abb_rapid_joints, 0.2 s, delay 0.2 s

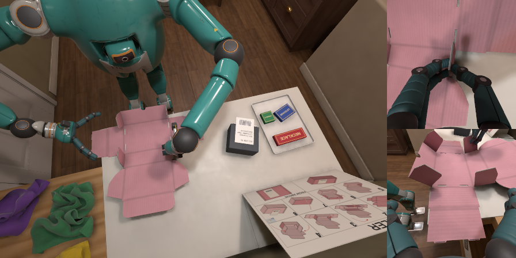R joints 66 90 -74 118 153 -29 -9, 415 -167 65, 13 84 -53, 99 -9 11, 126, tips 0 -102 126, 12 100 130, -12 102 129. L joints 99 49 -78 74 108 -80 -50, 548 118 61, -18 -23 -96, 4 97 -24, 0, tips 0 7 145, 12 -7 146, -12 -8 146. Torso joints 432. Base. Camera 736 158 751, -35 8 -93, 24 97 0
T_ROB_R: MoveAbsJ [66.2,89.6,-73.7,117.6,153.3,-28.9,-9.1], vmax, fine, tool0;
T_ROB_R: g_MoveTo 126.1;
T_ROB_R: Set_thumb [0.0,-101.8,125.5];
T_ROB_R: Set_index [11.5,100.5,129.8];
T_ROB_R: Set_middle [-11.5,102.2,128.6];
T_ROB_L: MoveAbsJ [98.6,49.5,-78.3,74.4,108.1,-80.0,-49.9], vmax, fine, tool0;
T_ROB_L: g_MoveTo 0.0;
T_ROB_L: Set_thumb [0.0,6.7,144.8];
T_ROB_L: Set_index [11.5,-7.2,146.2];
T_ROB_L: Set_middle [-11.5,-7.9,146.3];
Set_torso [432.0];
Set_base [0.0,0.0,0.0];

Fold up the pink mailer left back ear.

T_ROB_R: MoveAbsJ [58.4,84.7,-66.2,116.2,148.6,-27.8,-7.2], vmax, fine, tool0;
T_ROB_R: Set_thumb [0.0,-101.3,125.9];
T_ROB_R: Set_index [11.5,101.8,128.9];
T_ROB_R: Set_middle [-11.5,101.9,129.1];
T_ROB_L: MoveAbsJ [97.5,61.3,-79.5,100.7,92.0,-63.9,-35.0], vmax, fine, tool0;
T_ROB_L: Set_thumb [0.0,-12.8,133.9];
T_ROB_L: Set_index [11.5,7.8,139.1];
T_ROB_L: Set_middle [-11.5,7.2,139.1];
